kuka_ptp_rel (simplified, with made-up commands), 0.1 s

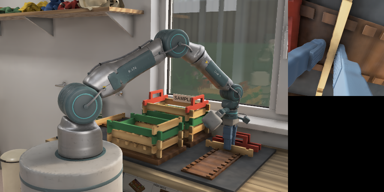R joints 6 56 74 0 51 -115, 701 -67 45, -1 0 -100, -94 -33 1, 20. Torso joints 200. Base. Camera -356 -987 526, 54 82 -18, 84 -55 1

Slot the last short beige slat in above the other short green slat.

PTP_REL {A1 0.00, A2 0.24, A3 -0.23, A4 0.01, A5 0.07, A6 -0.01}
